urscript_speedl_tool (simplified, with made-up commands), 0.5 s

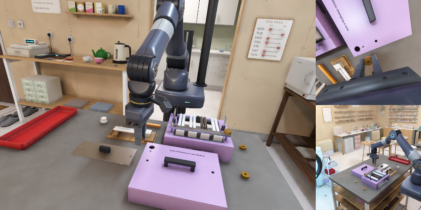R -37 322 478, 0 100 1, -29 1 -96, 23. Base. Camera 1290, 2 39 92, 100 -6 0

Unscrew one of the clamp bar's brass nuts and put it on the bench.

speedl(in_tool([-0.067, 0.116, 0.123, 0.01, 0.01, 1.21]), a=5)
rq_move(212)
set_base([0.000, 0.000, 0.000])
